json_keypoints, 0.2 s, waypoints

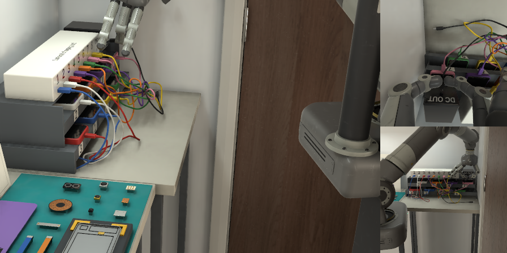R 582 516 1004, 3 20 -98, -97 23 1, 2, tips 0 -15 158, 30 126 156, 0 11 161, -30 126 155. Base. Camera -944 607 1415, 90 -17 -39, -17 -99 4
{"arm": {"points": [577.8, 491.7, 1121.4, 592.5, 513.7, 1003.8, 571.1, 518.7, 1004.1], "thumb": [0.0, -14.7, 158.5], "index": [30.3, 125.6, 156.0], "middle": [0.0, 10.5, 161.4], "ring": [-30.3, 126.0, 155.0]}, "base": [0.0, 0.0, 0.000]}

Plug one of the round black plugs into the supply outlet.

{"arm": {"points": [578.7, 491.5, 1121.4, 591.9, 513.9, 1003.8, 572.4, 518.4, 1004.2], "thumb": [0.0, 0.1, 149.1], "index": [30.3, 125.9, 155.7], "middle": [0.0, -14.4, 144.2], "ring": [-30.3, 126.1, 154.9]}}
